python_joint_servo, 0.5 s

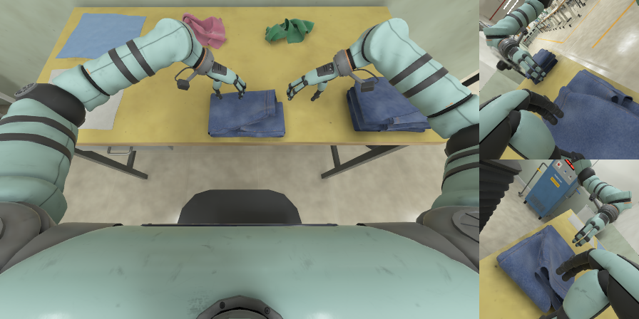R joints 48 60 -36 95 132 -83 -35, 480 -201 903, -1 13 -99, 0 99 13, 65, tips 13 0 104, 18 78 106, 3 78 106. L joints 66 43 -56 94 114 -69 -19, 489 30 899, 1 -10 -100, 0 100 -10, 52, tips 13 -7 104, 18 -72 105, 3 -71 105. Torso joints 230. Base. Head 0 63. Camera 126 -1 1326, 32 0 -95, 0 -100 0
right.servo_j([0.839, 1.055, -0.634, 1.666, 2.302, -1.456, -0.606])
right.gripper.move(0.065)
right.move_thumb(0.013, 0.000, 0.104)
right.move_index(0.018, 0.078, 0.106)
right.move_middle(0.003, 0.078, 0.106)
left.servo_j([1.155, 0.758, -0.971, 1.635, 1.991, -1.198, -0.336])
left.gripper.move(0.052)
left.move_thumb(0.013, -0.007, 0.104)
left.move_index(0.018, -0.072, 0.105)
left.move_middle(0.003, -0.071, 0.105)
torso.move(0.230)
base.move(0.000, 0.000, 0.000)
head.move(-0.001, 1.100)

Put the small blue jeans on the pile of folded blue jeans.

right.servo_j([0.874, 0.882, -0.709, 1.607, 2.128, -1.368, -0.584])
left.servo_j([1.005, 0.868, -0.908, 1.642, 2.075, -1.207, -0.521])
head.move(-0.002, 1.099)
